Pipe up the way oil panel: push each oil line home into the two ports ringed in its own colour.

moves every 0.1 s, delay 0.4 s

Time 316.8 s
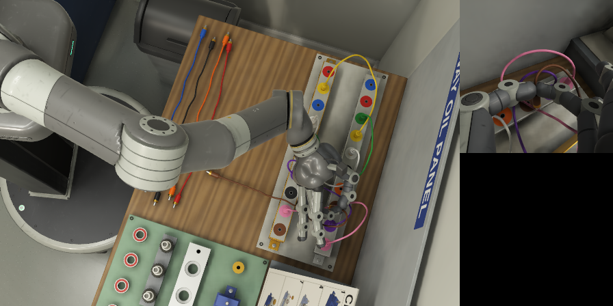C577 R561830295548555432424486436000t500488658i530594677m500508662r470602674e466724305

hold
hold
hold
hold
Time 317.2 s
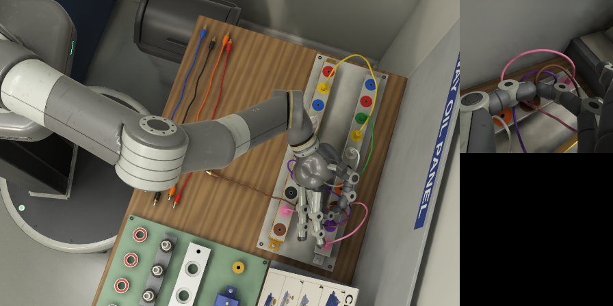C577 R561830295548555432424486436000t500488658i530594677m500508662r470602674e466724305

hold
hold
hold
R501503500497497503500
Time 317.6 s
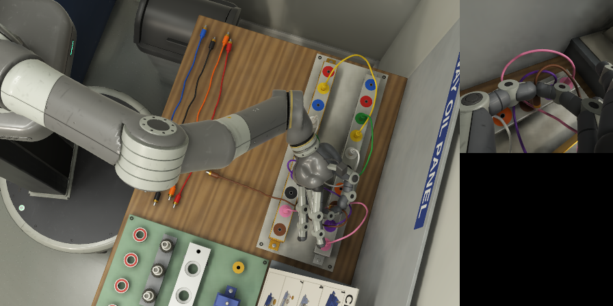C577 R561830295548555432424486436000t500488658i530594677m500508662r470602674e466724305

R501505500494493506500
R500506501493492508500m500490494
R500504503493493507500t500506497m500489493r500506496
R500502506496495504500t500507496m500487492
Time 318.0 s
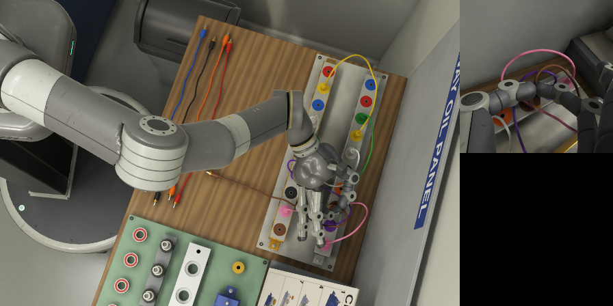C577 R561830295548555432425485436000t500488658i530594677m500508662r470602674e466725305

R501501508t500506497m500489493
R504500505t500504498m500491494r500505497
R507500503e502505501
R509501502e503508501
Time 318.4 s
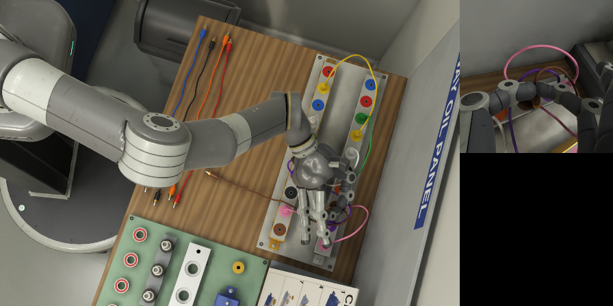C577 R561832296550553432435471430000t500488658i530594677m500508662r470602674e468725307

R509501500
R508499499
R506499499
R503500499
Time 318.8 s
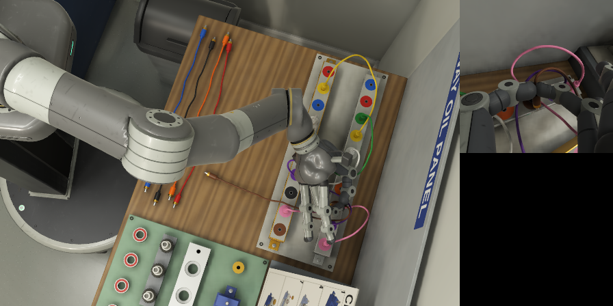C577 R564833298550553432435471430000t500488658i530594677m500508662r470607671e469727308

hold
hold
hold
hold
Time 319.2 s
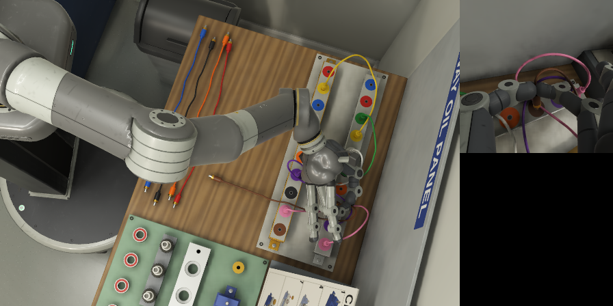C577 R567833298550553432435471430000t500488658i530594677m500508662r470607671e469728309

hold
hold
hold
hold
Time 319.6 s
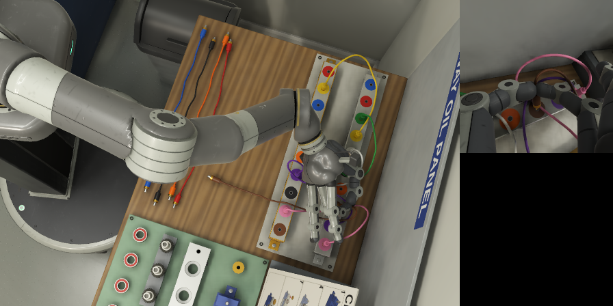C577 R567833297550553432435471430000t500488658i530594677m500508662r470607671e469728309

hold
hold
hold
hold
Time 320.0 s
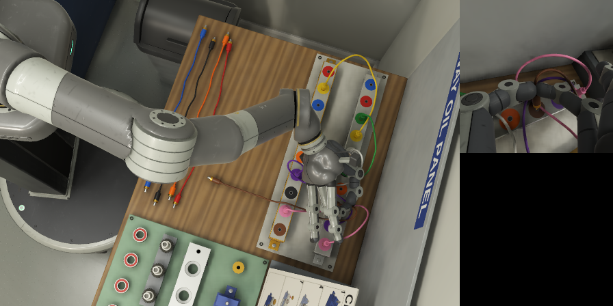C577 R567833297550553432435471430000t500488658i530594677m500508662r470607671e469728309

hold
hold
hold
hold
